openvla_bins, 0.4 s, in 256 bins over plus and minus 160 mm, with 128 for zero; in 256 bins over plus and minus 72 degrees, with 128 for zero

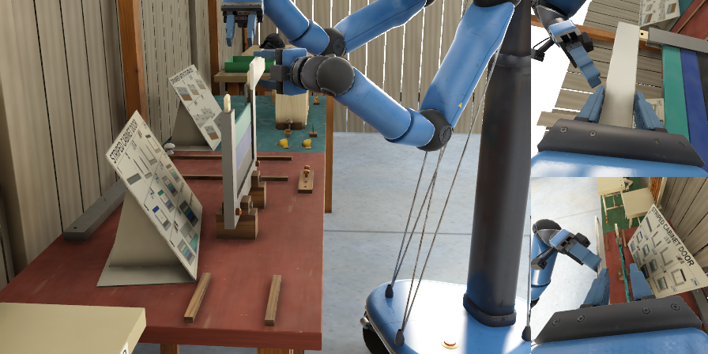R -59 -319 1406, -6 86 -51, -100 -2 9, 37. L -8 -245 1370, -66 -20 72, 2 96 29, 52. Base. Camera 555, -1 -95 -30

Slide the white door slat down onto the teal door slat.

128 129 129 129 128 128 100 98 125 134 129 130 129 116 128 128 128
